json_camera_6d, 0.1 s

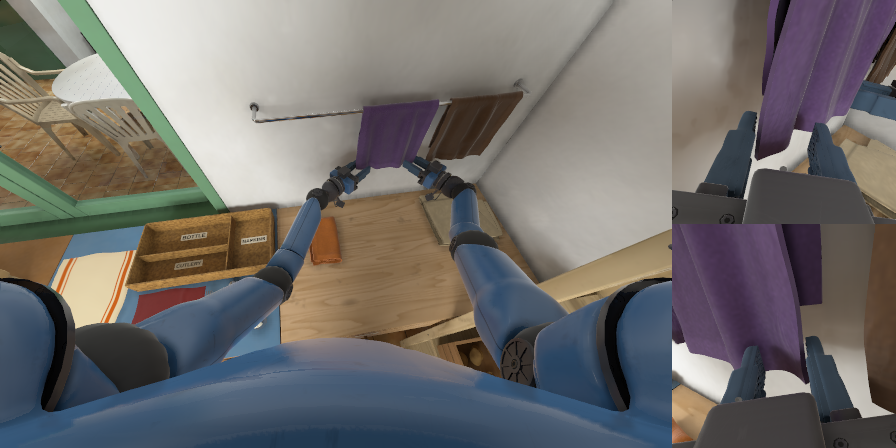R 280 -237 870, -71 -60 38, 71 -60 38, 36. L 95 -211 850, 70 -58 42, 72 56 -41, 45. Base. Head 0 58. Camera 1698, 0 -53 -85
{"right": {"position": [0.280, -0.237, 0.870], "rotation": [0.003, -0.532, -0.847, 0.709, -0.596, 0.377], "gripper": 0.036}, "left": {"position": [0.095, -0.211, 0.850], "rotation": [-0.009, -0.588, -0.809, 0.717, 0.560, -0.415], "gripper": 0.045}, "base": [0.000, 0.000, 0.000], "head": [-0.001, 1.012]}

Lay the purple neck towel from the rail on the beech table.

{"right": {"position": [0.280, -0.237, 0.870], "rotation": [0.003, -0.532, -0.847, 0.709, -0.596, 0.377], "gripper": 0.036}, "left": {"position": [0.095, -0.211, 0.851], "rotation": [-0.009, -0.588, -0.809, 0.717, 0.560, -0.415], "gripper": 0.036}, "base": [0.000, 0.000, 0.000], "head": [-0.001, 1.012]}
